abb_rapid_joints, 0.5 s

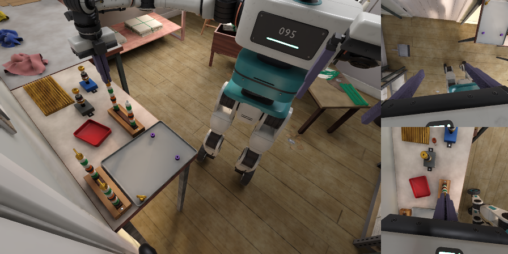R joints 80 74 -66 84 -94 104 114, 444 -511 199, 0 0 -100, -96 26 0, 3. L joints 131 37 -94 99 126 -104 66, 380 159 393, 0 0 -100, 0 -100 0, 128. Torso joints 393. Base. Camera 802 9 667, -56 -25 -79, -49 87 8
T_ROB_R: MoveAbsJ [80.2,74.0,-66.5,83.8,-94.5,103.8,113.9], vmax, fine, tool0;
T_ROB_R: g_MoveTo 2.7;
T_ROB_L: MoveAbsJ [131.0,37.5,-94.3,99.5,126.0,-104.5,65.5], vmax, fine, tool0;
T_ROB_L: g_MoveTo 128.0;
Set_torso [392.8];
Set_base [0.0,0.0,0.0];

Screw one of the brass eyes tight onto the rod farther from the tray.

T_ROB_R: MoveAbsJ [80.2,74.0,-66.5,83.7,-94.5,103.8,113.8], vmax, fine, tool0;
T_ROB_R: g_MoveTo 38.2;
